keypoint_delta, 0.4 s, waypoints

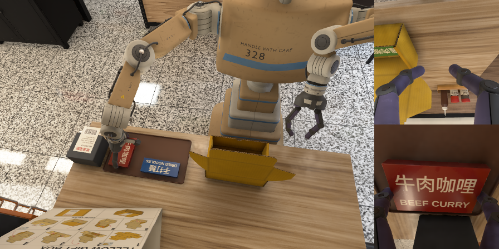R -343 859 388, -20 98 5, -18 1 -98, 124, tips 0 -73 146, 0 68 147. L 328 728 373, -14 83 -54, 97 1 -24, 36, tips 0 27 146, 0 -26 147. Base. Camera 882, -7 86 50, 100 8 0

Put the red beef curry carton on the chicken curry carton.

R518443503487500482510498507t500518505i500473504 L500500500505500499496500501t500501500i500500500 B500500500
